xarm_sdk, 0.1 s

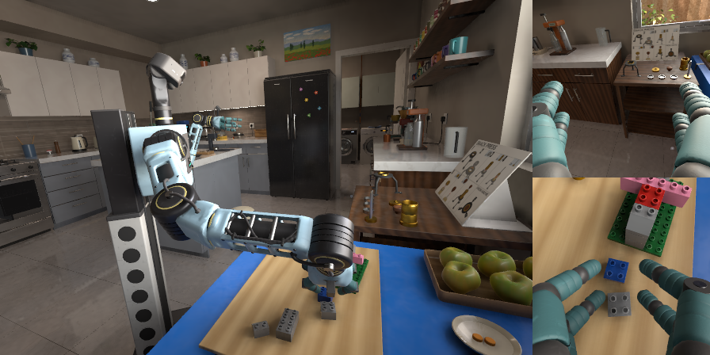R 419 -555 78, 28 56 -78, 90 -44 1, 37, tips 19 -28 131, 19 25 130, -19 25 130, -19 -26 130. L 377 421 424, 91 -38 -19, -40 -90 -14, 112, tips 19 66 131, 19 -66 131, -19 -66 131, -19 66 131. Base. Camera 180 -997 439, 23 95 -23, 97 -25 -6
right.set_servo_cartesian([418.7, -555.2, 77.5, 179.5, -39.1, 63.9])
right.set_gripper_position(280)
right.move_thumb(18.6, -27.6, 130.8)
right.move_index(18.6, 25.4, 130.5)
right.move_middle(-18.6, 25.4, 130.2)
right.move_ring(-18.6, -25.6, 130.3)
left.set_servo_cartesian([376.5, 421.2, 424.0, -144.2, -76.5, -59.1])
left.set_gripper_position(850)
left.move_thumb(18.6, 66.1, 131.0)
left.move_index(18.6, -66.2, 131.0)
left.move_middle(-18.6, -66.2, 131.0)
left.move_ring(-18.6, 66.2, 131.0)
base.move(0.0, 0.0, 0.0)

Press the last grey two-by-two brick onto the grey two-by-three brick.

right.set_servo_cartesian([410.9, -562.3, 67.2, 180.0, -37.8, 66.1])
right.set_gripper_position(325)
right.move_thumb(18.6, -29.4, 131.1)
right.move_index(18.6, 29.4, 131.1)
right.move_middle(-18.6, 29.3, 130.8)
right.move_ring(-18.6, -29.4, 131.0)
left.set_servo_cartesian([376.9, 421.2, 423.8, -144.1, -76.6, -59.2])
